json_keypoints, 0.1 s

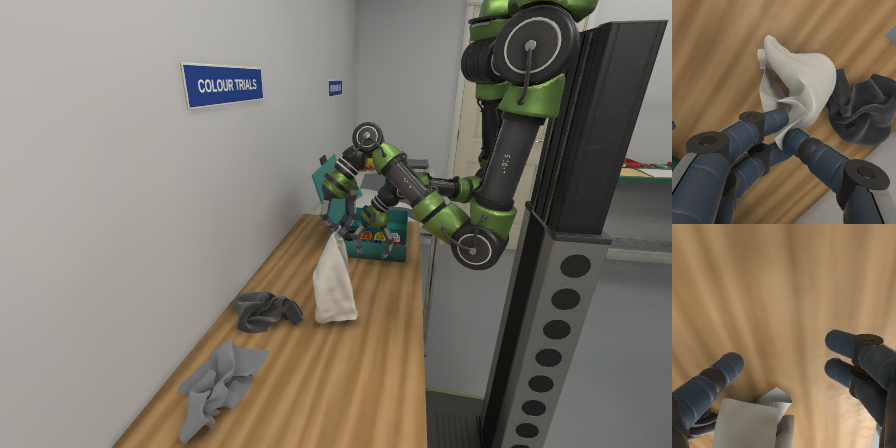R 377 -60 978, 0 20 -98, -100 7 1, 59, tips 0 -39 145, 12 38 146, -12 38 146. L 451 127 1135, 4 -1 -100, 86 51 3, 0, tips 0 5 145, 12 -5 148, -12 1 146. Base. Camera 276 944 1494, 20 -90 -38, -98 -21 0
{"right": {"points": [376.7, -84.5, 1095.8, 416.3, -63.0, 977.8, 337.2, -57.1, 978.9], "thumb": [0.0, -38.7, 145.4], "index": [11.5, 37.9, 146.5], "middle": [-11.5, 37.5, 146.4]}, "left": {"points": [446.0, 128.4, 1255.1, 459.4, 132.5, 1135.5, 442.2, 122.4, 1134.9], "thumb": [0.0, 5.5, 145.5], "index": [11.5, -5.2, 148.0], "middle": [-11.5, 1.1, 145.6]}, "base": [0.0, 0.0, 0.000]}

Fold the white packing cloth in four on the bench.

{"right": {"points": [376.7, -84.2, 1095.8, 416.6, -62.8, 977.7, 336.9, -56.8, 978.9], "thumb": [0.0, -38.9, 145.4], "index": [11.5, 38.3, 146.5], "middle": [-11.5, 37.8, 146.4]}, "left": {"points": [447.3, 126.2, 1291.2, 466.0, 129.0, 1172.3, 448.5, 118.7, 1171.0], "thumb": [0.0, -15.7, 133.6], "index": [11.5, 14.7, 137.5], "middle": [-11.5, 15.0, 137.6]}, "base": [-0.1, 0.2, 0.000]}
